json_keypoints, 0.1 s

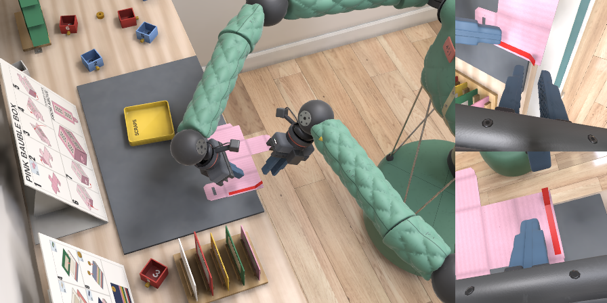R 821 107 56, -60 0 -80, 0 100 0, 0. L 739 132 72, 53 0 -85, -85 0 -53, 20. Base. Camera 1112 1063 1534, -16 -57 -81, -96 29 -1
{"right": {"points": [893.2, 107.4, 152.1, 821.0, 97.2, 56.3, 821.0, 117.2, 56.2]}, "left": {"points": [676.2, 131.7, 174.1, 722.7, 131.9, 61.7, 756.3, 131.8, 82.6]}, "base": [0.0, 0.0, 0.000]}

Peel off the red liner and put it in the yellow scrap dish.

{"right": {"points": [892.9, 108.3, 146.6, 820.7, 98.1, 50.7, 820.7, 118.1, 50.7]}, "left": {"points": [678.6, 132.6, 170.6, 725.0, 132.9, 58.2, 758.6, 132.8, 79.0]}, "base": [-0.1, 0.0, 0.000]}
